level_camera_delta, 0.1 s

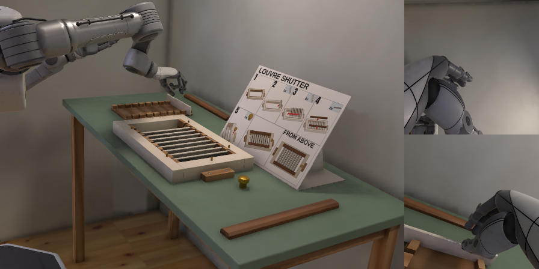R -74 494 1896, 30 89 33, 86 -41 30, 19, tips 17 42 135, 25 79 137, 8 77 137, -11 43 72. L -359 279 1902, 76 -56 -33, -45 -8 -89, 104, tips 9 10 133, 25 -112 135, 6 -113 135, -11 -113 131. Base. Camera 577, 3 33 94, 100 -8 0

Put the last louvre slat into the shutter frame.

R500518518504488496499t500500500i500499500m500499500r500500501 L500500500500500500500
